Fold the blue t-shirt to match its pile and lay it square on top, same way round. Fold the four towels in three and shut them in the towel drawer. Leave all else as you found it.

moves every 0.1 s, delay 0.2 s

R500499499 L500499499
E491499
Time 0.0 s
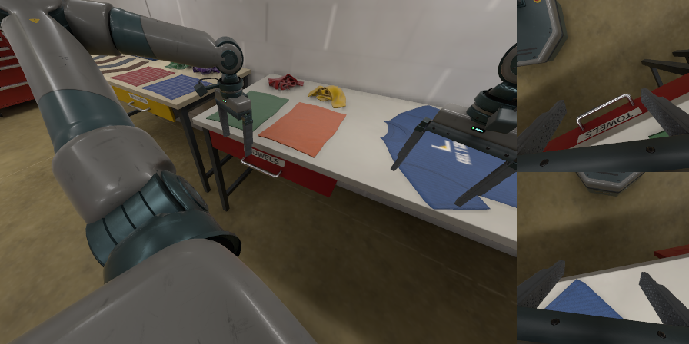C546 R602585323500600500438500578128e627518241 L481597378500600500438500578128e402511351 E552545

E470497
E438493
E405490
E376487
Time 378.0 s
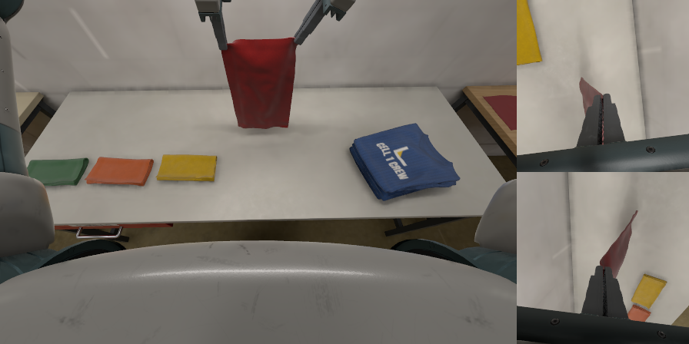C562 R528574397462588528501531405003e619520324 L473578397499595531499469595003e401520330 E500562

R500526487499501500500 L499526488
R499523478 L499524479499500500500e492511499
R499520470498500500500 L499520472498500500500e492507498
R499518466 L499518468
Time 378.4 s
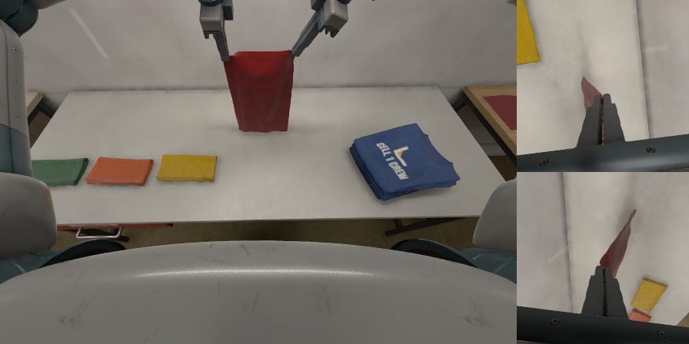C562 R528583396463588528500530405003e620523324 L473587396500595531500469595003e400525330 E500562

R500518464 L499518466498500500500
R499519465498500500500 L499519466498500500500
R499520466 L499521467497500500500
R499521467497500500500 L499521468
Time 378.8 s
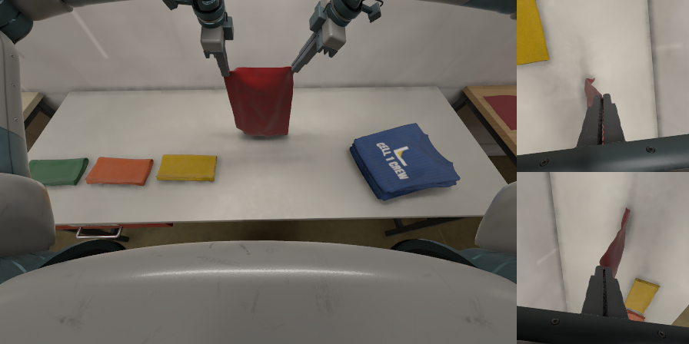C562 R528590385463589527500529404003e626526321 L473595386500596529500471596003e395527329 E500562

R499522467e509508495 L499522468497499500500
R499522466497500500500e507507496 L499522468497499500500
R499522466497500500500 L499522467
R499522466 L499522467497500500500
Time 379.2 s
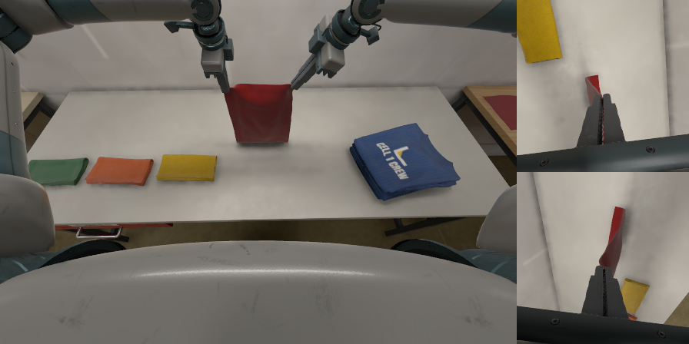C562 R528597376463589525500527404003e628528319 L473601377500596527500473596003e393530329 E500562

R499523467497500500500 L499522468
R499523467 L499523468497500500500e497511500
R499523468497500500500 L499523468497500500500
R499523467 L499523469497500500500
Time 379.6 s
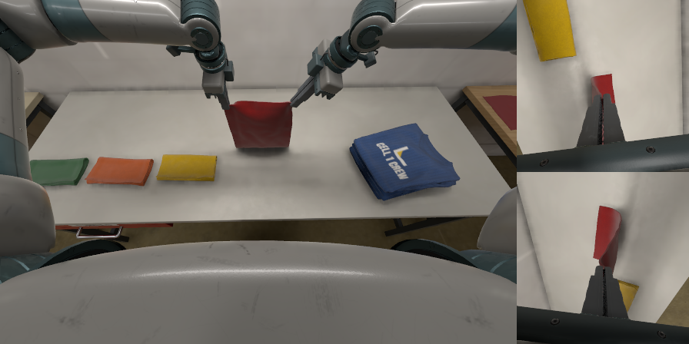C562 R528605365463590522500524403003e631531318 L473609366500597524500476597003e391534328 E500562

R499523468498500501500 L499523469
R499524468498500501500 L499524469498500500500
R499524469e504513498 L499524470498500500500
R499524469498500500500 L499524470
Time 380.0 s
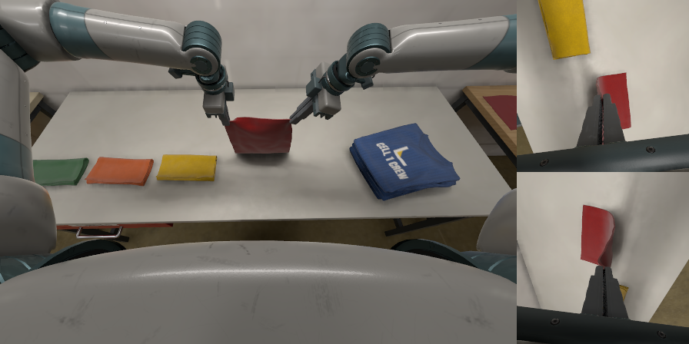C562 R528613354463591520500522402003e633536317 L473617356500598522500478598003e390538328 E500562

R500525469 L499524470498500500500
R499524469498500500500 L499524470
R499525469 L499525470498500500500
R499525469 L500524471
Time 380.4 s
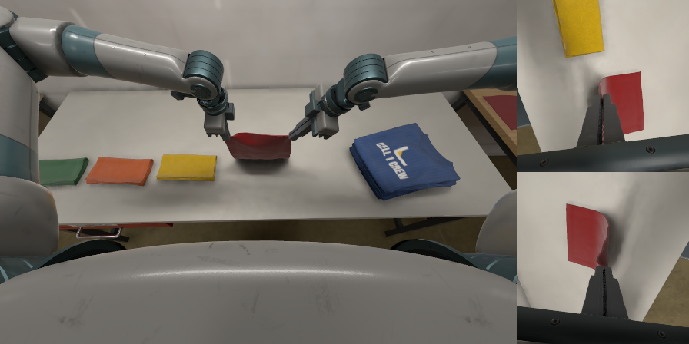C562 R528621344462591518500520402003e634540316 L473626346500598520500480598003e390543329 E500562

R500526470499500500500 L500525471498499499500e503517501
R499526470499500500500 L499525472e503519500
R499526471 L499525472498500500500
R499526471499500500500 L499525473499500500500
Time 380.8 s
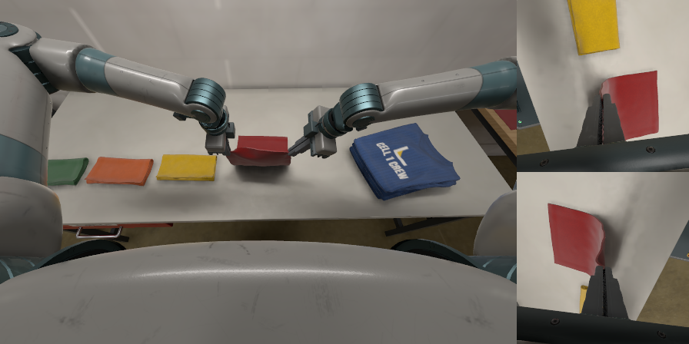C562 R528630334462591517500518402003e635547316 L473634337500598519500481598003e391550329 E500562

R499527471 L499526472
R499527472 L499525474
R499526473 L499524475
R499525474 L499523477
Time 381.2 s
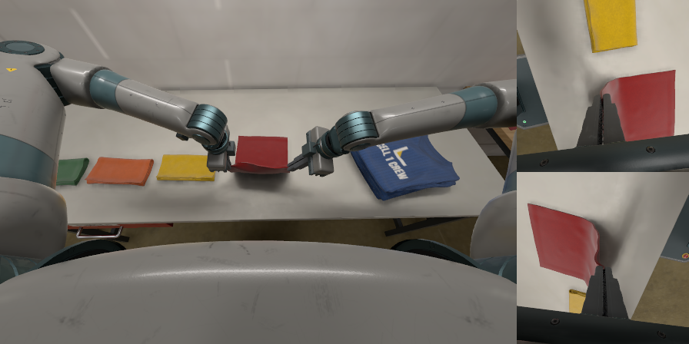C562 R528640325462591516500517402003e635556315 L473644328500598517500483598003e392558329 E500562

R499524476 L499522478
R499523478e497523497 L500521479
R499522480e497519498 L500520480
R499520482e497519497 L499519482
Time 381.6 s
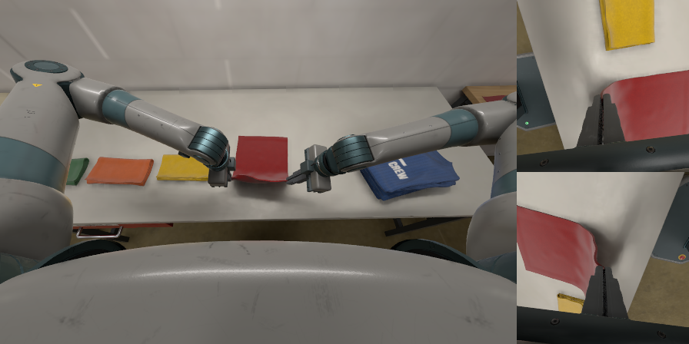C562 R528649317463591516500517402003e635566314 L473652320500598517500483598003e393566329 E500562

R500519483 L499517484
R500517485 L499515486
R500516486 L500514487
R499514487 L500513488
